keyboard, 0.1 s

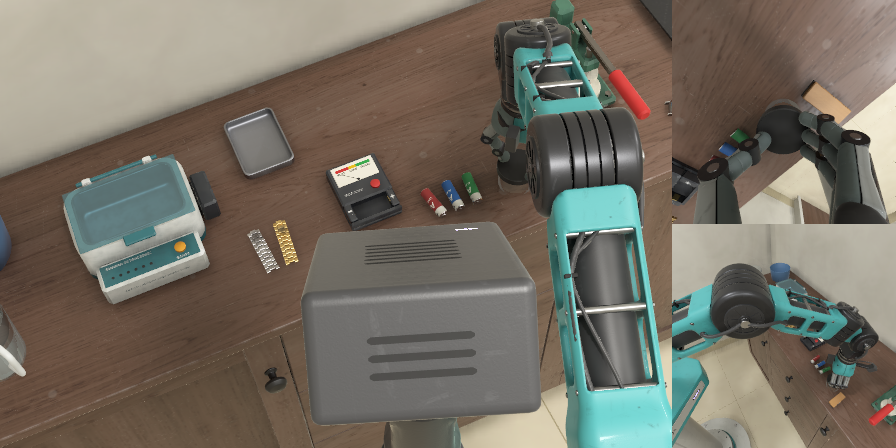R 159 1187 834, 1 100 -2, 92 -2 -38, 29, tips 0 -20 119, 19 21 122, 0 24 122, -19 22 123. Camera 1244, -7 85 53, 100 8 0

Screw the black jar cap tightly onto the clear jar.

> x9
